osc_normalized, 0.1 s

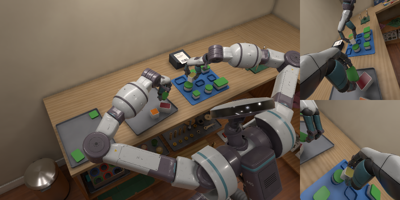R 688 -216 123, -1 1 -100, 96 27 -1, 30, tips 22 33 153, 34 83 155, 9 83 154. L 657 34 129, 0 1 -100, -47 89 1, 55, tips 22 -19 153, 34 -95 154, 9 -94 155. Base. Camera -148 640 1248, 55 -35 -76, -55 -84 -1

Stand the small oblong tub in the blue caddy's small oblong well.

[-0.007, -0.090, -0.013, -0.002, -0.004, -0.106, 0.75, 0.000, 0.000, 0.000, 0.000, 0.000, 0.000, 0.000, 0.000, 0.000, 0.011, -0.140, 0.001, -0.004, -0.001, -0.061, 0.32, 0.000, 0.000, 0.000, 0.000, 0.000, 0.000, 0.000, 0.000, 0.000, 0.000, 0.000, 0.000]
